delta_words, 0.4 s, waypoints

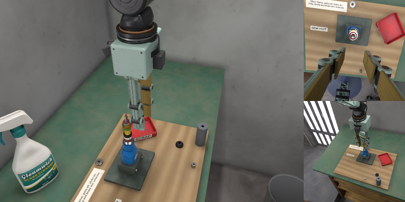R -29 462 518, 2 100 1, 32 -1 95, 48. Camera 727, 0 62 78, 100 0 0

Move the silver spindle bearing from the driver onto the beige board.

R left 47 down 9 away 5 tipnear 1 tipleft 1
